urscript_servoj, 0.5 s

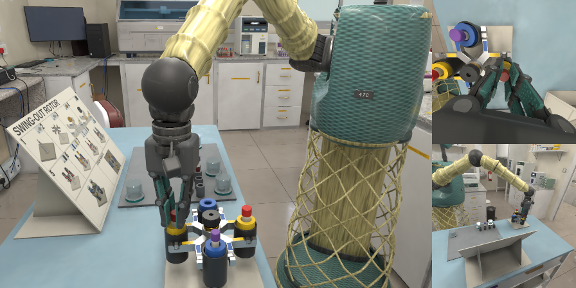R joints 121 8 9 61 -14 -61 -11, 966 -273 143, 0 -1 -100, 26 -97 0, 15. Torso joints 680. Camera 1387 5 475, -84 -40 -37, -43 90 1
servoj([2.1082, 0.1467, 0.1485, 1.0685, -0.2392, -1.0595, -0.1917])
rq_move(221)
set_torso([0.680])

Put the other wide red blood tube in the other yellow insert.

servoj([2.1100, 0.1479, 0.1482, 1.0734, -0.2395, -1.0547, -0.1917])
rq_move(194)
